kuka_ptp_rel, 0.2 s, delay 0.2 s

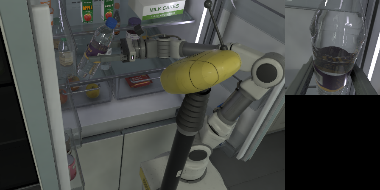R joints -70 -28 -39 131 -92 -43 -114, 296 301 386, 17 98 -5, 99 -17 0, 57. Torso joints 423. Camera -501 491 1001, 64 -32 -70, -35 -93 10

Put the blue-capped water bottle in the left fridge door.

PTP_REL {A1 -2.12, A2 4.45, A3 0.51, A4 -0.36, A5 8.78, A6 -0.85, A7 -6.53}
GRIP(46.9)
